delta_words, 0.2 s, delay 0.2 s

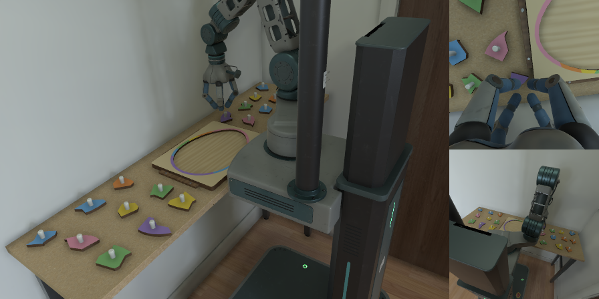R -58 577 1266, 0 100 -1, -100 0 -1, 24, tips 0 -22 158, 21 0 157, 0 21 157, -21 0 157. Base. Camera 1454, -4 52 85, 100 8 0

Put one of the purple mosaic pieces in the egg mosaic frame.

R right 5 down 22 away 30 tipaway 1 cw 8 close 1i500500500m500500500r500500500 B500500500
